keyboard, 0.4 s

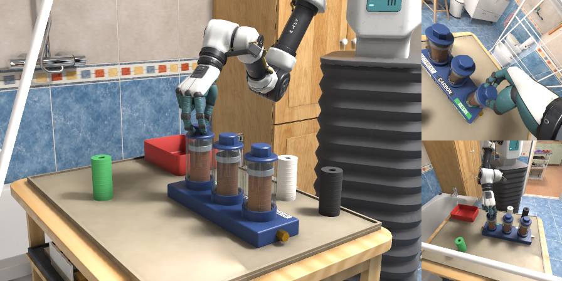R -21 257 1108, 0 100 0, -55 0 -83, 25, tips 10 26 123, 32 61 124, 8 71 125, -10 43 56, -22 42 51. Base. Camera 1244, 0 25 97, 100 0 0

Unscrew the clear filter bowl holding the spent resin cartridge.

> w1 q45 x14 thumb 3 1 0 index 0 -1 -1
